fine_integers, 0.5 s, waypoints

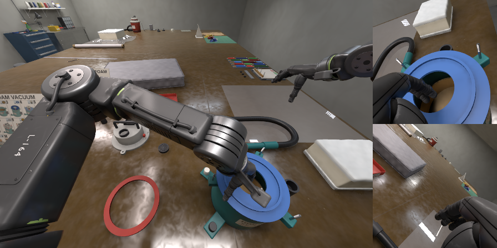R 546 -347 353, 25 6 -97, 94 20 26, 81, tips 13 -10 103, 18 89 104, 3 90 105, -11 90 102, -24 88 86. L 259 -135 224, -26 4 -97, -55 82 18, 77, tips 12 5 104, 19 -84 105, 5 -86 105, -9 -34 55, -18 -33 49. Base. Head 0 43. Camera 136 -2 567, 73 0 -68, 0 -100 0
54583,-34664,35297,18654,23020,3057,8060,1256,-1033,10330,1775,8902,10426,332,8952,10525,-1054,8995,10216,-2367,8787,8574,25901,-13485,22384,8699,-27689,-1707,7744,1206,549,10443,1942,-8350,10504,514,-8561,10464,-870,-3374,5462,-1826,-3260,4909,0,0,0,8,7505

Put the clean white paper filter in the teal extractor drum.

54603,-34689,35314,18653,23021,3049,8060,1253,-1027,10332,1776,8898,10428,330,8947,10526,-1056,8989,10218,-2367,8783,8577,27768,-9365,24433,9936,-27317,-1676,5823,1306,-553,10444,1944,-7142,10495,512,-7274,10540,-877,-3377,5452,-1813,-3256,4934,6,-6,-2,10,7505
